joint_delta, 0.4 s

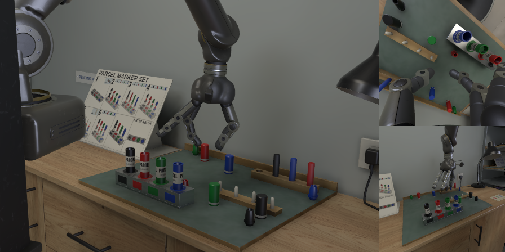R joints 35 34 4 109 -11 46 -139, 497 -256 162, -1 6 -100, -9 99 6, 36, tips 0 -30 176, 30 123 158, 0 29 178, -30 123 158. Torso joints 861. Base. Camera -653 -564 480, 93 29 -23, 31 -95 2

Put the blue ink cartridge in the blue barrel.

R537607497314465591437499t500500500i500501499m500500500r500501500 B500500500
